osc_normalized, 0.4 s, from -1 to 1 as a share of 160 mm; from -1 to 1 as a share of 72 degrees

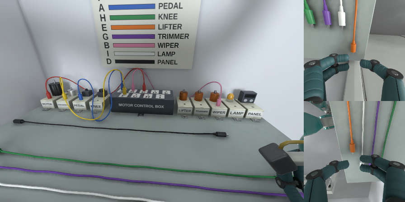R 250 -236 854, -3 -17 -98, 97 -22 1, 22, tips 0 -20 129, 12 20 131, -12 19 130. L 402 476 853, 4 18 -98, -98 21 0, 22, tips 0 20 129, 12 -19 130, -12 -19 130. Base. Head -7 25. Camera 199 -11 1063, 90 -11 -42, -12 -99 0

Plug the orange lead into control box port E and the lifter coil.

[-0.002, 0.127, -0.185, 0.000, 0.000, 0.000, 0.65, 0.000, 0.000, 0.000, 0.000, 0.000, 0.000, 0.000, 0.000, 0.000, -0.007, -0.106, -0.169, 0.000, 0.000, -0.007, 0.65, 0.000, 0.000, 0.000, 0.000, 0.000, 0.000, 0.000, 0.000, 0.000, 0.000, 0.000, 0.000, 0.000, 0.000]
